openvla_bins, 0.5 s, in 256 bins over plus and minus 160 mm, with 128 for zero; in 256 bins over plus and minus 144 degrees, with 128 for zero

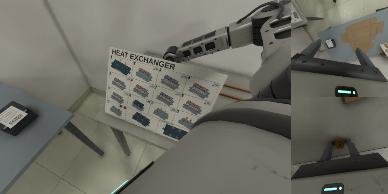R 110 -41 658, 0 62 79, 91 32 -25, 46. L -516 -20 -13, 0 61 79, -81 46 -36, 110. Base. Head -36 52. Camera 1330, 0 -61 -79

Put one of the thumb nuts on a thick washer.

128 128 128 128 128 128 1 128 128 128 128 128 128 255 128 128 128 128 128
